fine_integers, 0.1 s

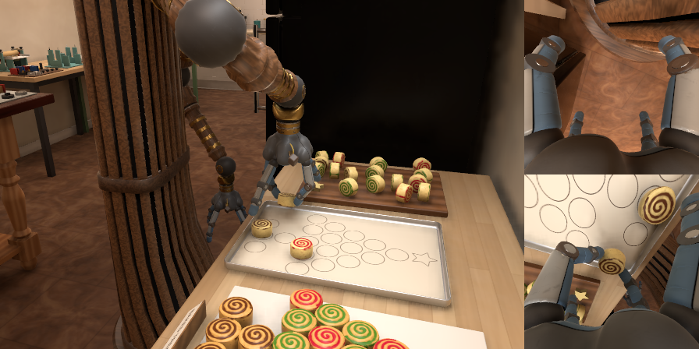R 392 -227 945, 1 1 -100, -86 50 0, 46, tips 0 -32 179, 135 0 166, 0 33 179, -135 0 166. L 66 298 524, -1 0 -100, -47 -88 0, 195, tips 0 110 179, 110 0 179, 0 -110 179, -110 0 179. Base. Camera 540 -1284 1442, -19 91 -38, 98 20 0
39208,-22704,94474,-15589,27141,83,4617,0,-3231,17872,13473,2,16629,1,3345,17858,-13453,3,16618,6559,29776,52395,30466,-7558,-88,19540,0,10966,17888,10971,-4,17885,-2,-10982,17880,-10980,-1,17881,0,0,0

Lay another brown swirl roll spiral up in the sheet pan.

37345,-25445,94563,-11276,29278,2,3146,0,-2931,17760,13525,2,16626,-45,2980,17750,-13553,3,16618,6538,29778,52404,30456,-7558,-88,19540,0,10966,17887,10971,-4,17885,-3,-10982,17880,-10984,-1,17879,1,9,4
